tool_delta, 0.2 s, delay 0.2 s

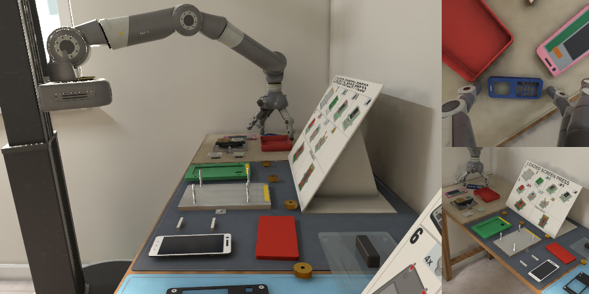R 210 304 1367, 0 100 2, -63 -2 77, 134, tips 0 -81 176, 30 125 157, 0 76 178, -30 125 157. Camera 326, -2 25 97, 100 6 0

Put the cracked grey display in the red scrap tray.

R501501483500500500496t500504501i500500500m500499500r500500500
